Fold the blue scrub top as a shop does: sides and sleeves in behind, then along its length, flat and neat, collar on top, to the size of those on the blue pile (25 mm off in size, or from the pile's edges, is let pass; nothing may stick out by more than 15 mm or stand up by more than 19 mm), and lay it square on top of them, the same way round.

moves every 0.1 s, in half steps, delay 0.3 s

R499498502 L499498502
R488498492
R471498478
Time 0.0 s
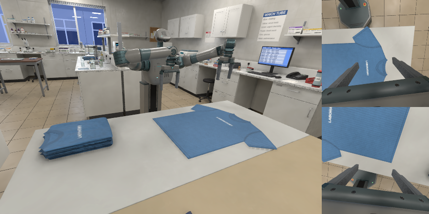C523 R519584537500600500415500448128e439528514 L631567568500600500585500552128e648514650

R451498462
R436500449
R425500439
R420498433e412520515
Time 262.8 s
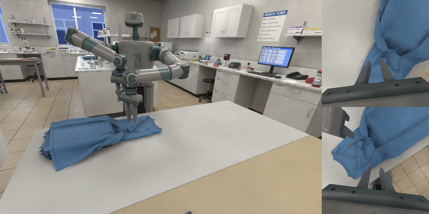C523 R439598499500600500406500533032e364499523 L462616460500600500411500545034e535542502

L493532529500478500500
L493526524500482500500
L495516518500488500500
hold
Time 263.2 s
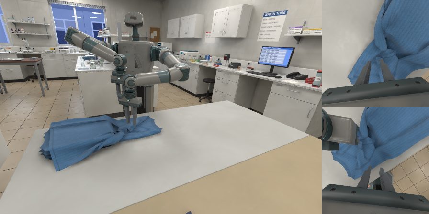C523 R439598499500600500406500533032e364499523 L460623465500600500405500530034e535545503

hold
L499498502
hold
hold
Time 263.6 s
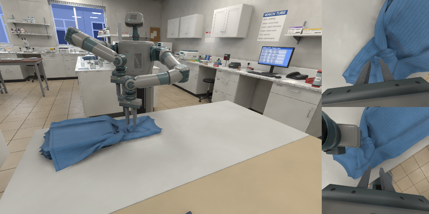C523 R439598499500600500406500533032e364499523 L459625467500600500403500525034e536547504

hold
L498504503500500500497
L498512503
L498522503500500500497
L496528502
L496534502
L496538502
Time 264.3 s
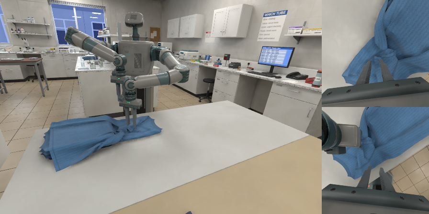C523 R439598499500600500406500533032e364499523 L459626467500600500403500525031e535547504

L498538503
L499536502
L501530503
L501524503
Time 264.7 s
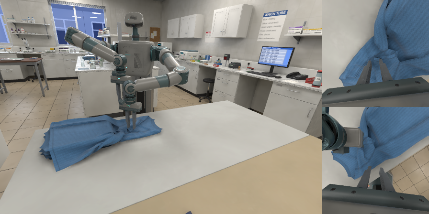C523 R439598499500600500406500533032e364499523 L459632467500600500403500525028e534551504

hold
L499506502498500499497
hold
hold
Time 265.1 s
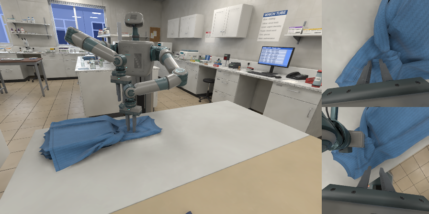C523 R439598499500600500406500533032e364499523 L459637467500600500403500525028e534554505

L499500502500500500500
hold
hold
hold
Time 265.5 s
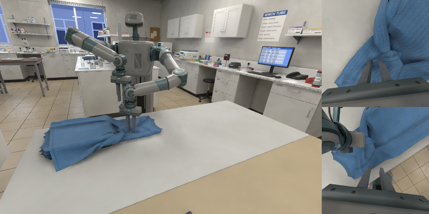C523 R439598499500600500406500533032e364499523 L459638467500600500403500525025e533554505

L499498502500500500497
L501498503500500500496
L501498503500500500497
hold
L499500502500500500497
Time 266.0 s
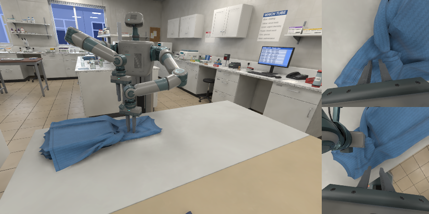C523 R439598499500600500406500533032e364499523 L459638467500600500403500525021e533554505

hold
L499498502498500499497
hold
L499498502498500499497
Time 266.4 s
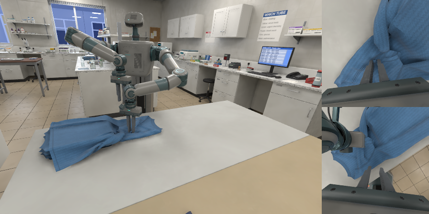C523 R439598499500600500406500533032e364499523 L459638467500600500403500525016e534554505

hold
L499500502500500500497
hold
L499498504500500500497
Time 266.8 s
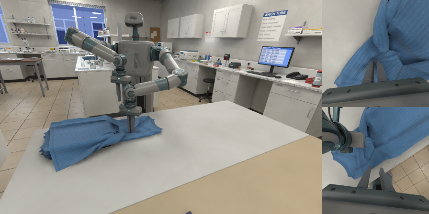C523 R439598499500600500406500533032e364499523 L459638467500600500403500525010e534554505

hold
hold
L499500502
hold
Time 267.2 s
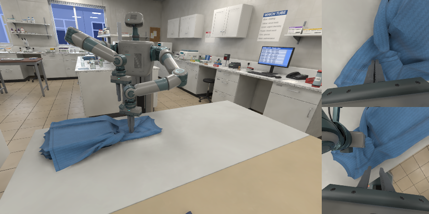C523 R439598499500600500406500533032e364499523 L459638467500600500403500525002e534554505

L499500502500500500508
hold
hold
hold
hold
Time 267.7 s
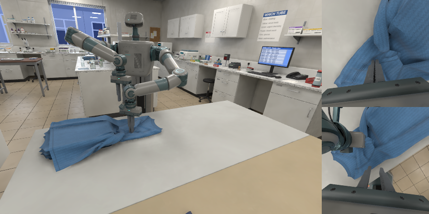C523 R439598499500600500406500533032e364499523 L459638467500600500403500525002e534554505

L499492502500498500500
L501486503
L501478503500496500500
L502476504500496500500
L505474503500494500500
L508478503500494500500
L512482503500492500500
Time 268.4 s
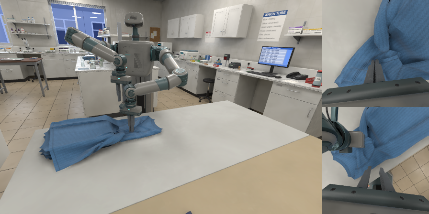C523 R439598499500600500406500533032e364499523 L459636467500600500403500524002e534553505

L514486505500492500500
L518488505500492500500
L521490505500492500500
L521492505
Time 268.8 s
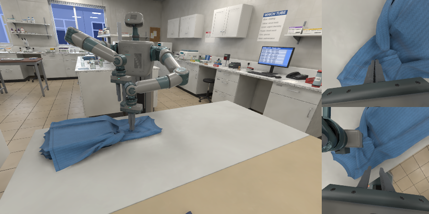C523 R439598499500600500406500533032e364499523 L461633467500600500402500520002e537551505

L517496504500494500500
L512498503
hold
hold
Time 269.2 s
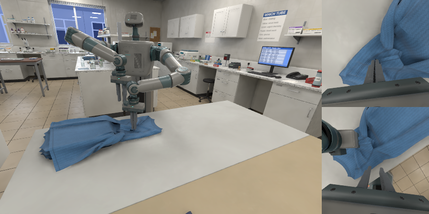C523 R439598499500600500406500533032e364499523 L464632468500600500401500516002e540551506

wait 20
L496502502499500504500
L496506502500500510500
L494512501502502518500
L494516501503502524500
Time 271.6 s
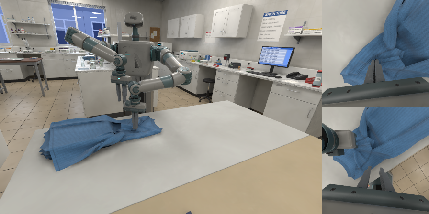C523 R439598499500600500406500533032e364499523 L465632468500600500401499515002e541551506

L494518501504502527500
L496516502504502529500
L496514502504500527500
L497510501503500524500
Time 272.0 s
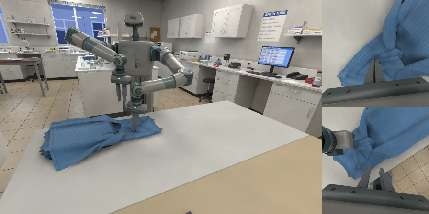C523 R439598499500600500406500533032e364499523 L465634468490599502402490516002e545554509

L497506501502500516500
hold
hold
hold
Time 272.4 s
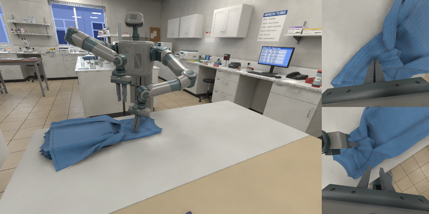C523 R439598499500600500406500533032e364499523 L464637468475597504404475516002e551557513

hold
R498498503500502500500 L498498503500500500523
hold
L499498502
R499498502498502499500
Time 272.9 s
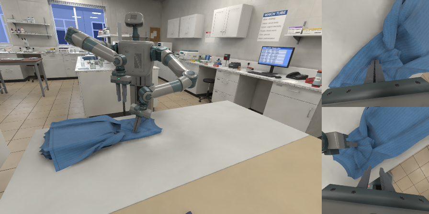C523 R439598499500600500406500533032e364499523 L464637468473596504405473516002e551558513

R499498502498504499500 L501496503
hold
R498496503500504500500 L501496503
R496496502500504500500 L502494501500502500500
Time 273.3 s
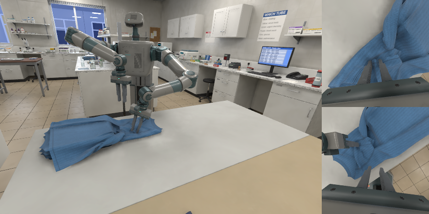C523 R439598499500600500406500535032e364499523 L464637468473596504405473516025e551558513

R496496502500506500500 L503492502500504500500
R496496502500508500500 L503488502498506499500
R496494502500512500500 L506478502497508498500
R496492502500514500500e503490502 L509468501497510498500
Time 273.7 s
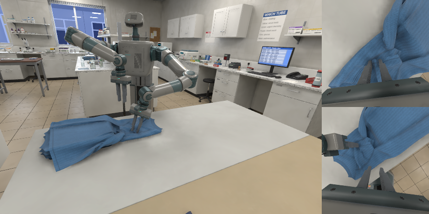C523 R439598499500600500407500537032e363499524 L465637468473596505405473516025e551557513

R493492503498516499500e501490503 L513456499497512498500
R493490503498516499500 L514448497495514497500
R492490504500518500500 L513446495495518494500
R493490503500518500500 L510444490496522492500e490462483
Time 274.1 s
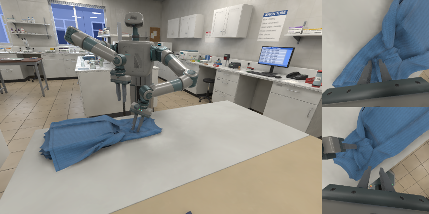C523 R438597499500600500410500543032e364497524 L466633468474596504406474521025e553555513

R493490503500522500500 L505440482495528489500
R492490502500524500500 L501438474493532488500
R491490503500526500500 L495434468493536486500
R491490506500526500500 L493432461493536486500
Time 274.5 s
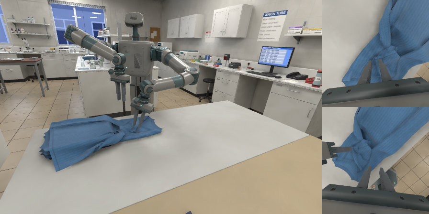C523 R438596499500600500414500552032e363495525 L468625466477597504408477531025e552549511

R491490506500526500500 L488428458493538486500
R492490504500524500500 L487430455493536486500
R492490504500524500500 L486432457493536486500
R492490504500524500500 L486436457493536486500
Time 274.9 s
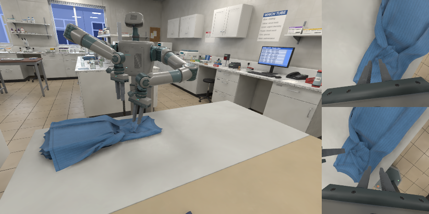C523 R436594499500600500423500563032e362494525 L468615460486599504415485550025e546542506

R492490504500524500500 L485440461493534486500
R492490504500524500500 L486446464493534486500
R492490504500524500500 L486454471495532489500
R491492506500522500500 L488458475495530494500
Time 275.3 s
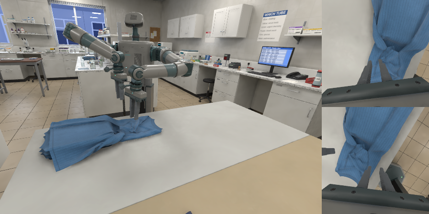C523 R435593499500600500432500574032e361492526 L466604453494600503426494567025e537535502

R492494504500522500500 L489464480497528498500
R492494504500520500500 L491468482498526499500
R494494505500520500500 L490472483500524500500
R492494504500520500500 L488476485500524500500
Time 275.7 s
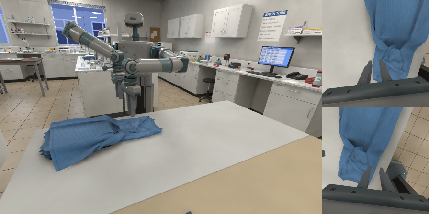C523 R434592500500600500443500582032e361491527 L464597447500600501439499579025e531530500

R493494503500518500500e503490502 L490478486500522500500
R495494504499516502500 L490482490498520499500
L493486496
hold
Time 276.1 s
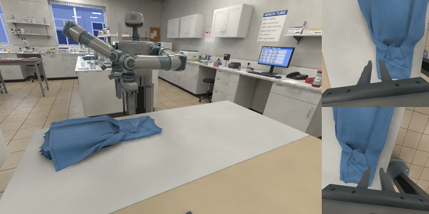C523 R433591500500600500452500588032e360489527 L462593444500600501451499587025e527528499

R498498503 L500496500500502500500
hold
L499498502
hold
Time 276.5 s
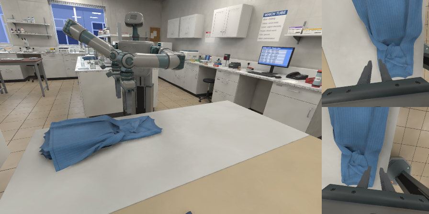C523 R433591500499600500457500590032e361488528 L461591443500600500457500590025e526527499

B502497500
B507491500
B514481500
B521472500
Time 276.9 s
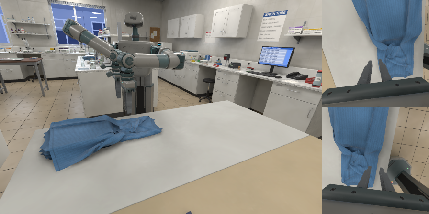C523 R433591500499600500457500590032e360488528 L461591443500600500457500590025e525527498

B527463501
B532456501
B536451500
B538448500
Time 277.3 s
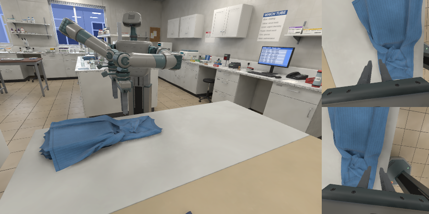C523 R426591497499600500457500590032e353488524 L454591439500600500457500590025e517527495

B540446501
B539446501
B538449500
B534454500
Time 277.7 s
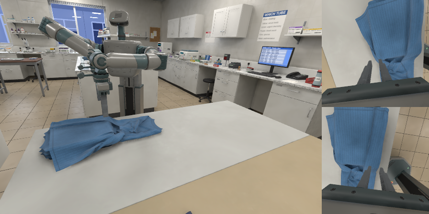C523 R399591484499600500457500590032e324488510 L428591427500600500457500590025e489527481

B530459500
B524466500
B519475500
B512485500
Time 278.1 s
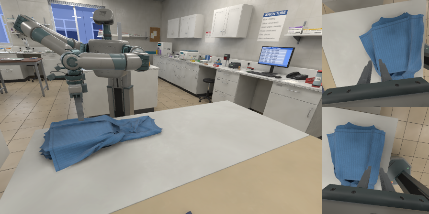C523 R376591472499600500457500590032e302487498 L404591415500600501457500590025e467527470

hold
R506498502500500500500
hold
hold
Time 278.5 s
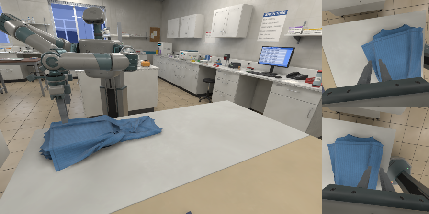C523 R365591467500600500457500590032e294487494 L393591410501600501457500590025e459527466

hold
hold
hold
hold
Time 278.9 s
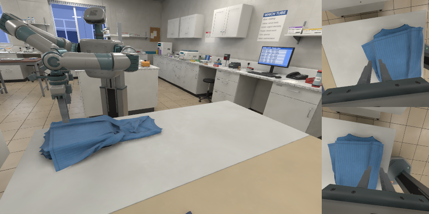C523 R367591467499600500457500590032e294488494 L395591410500600500457500590025e459527466

hold
hold
hold
hold
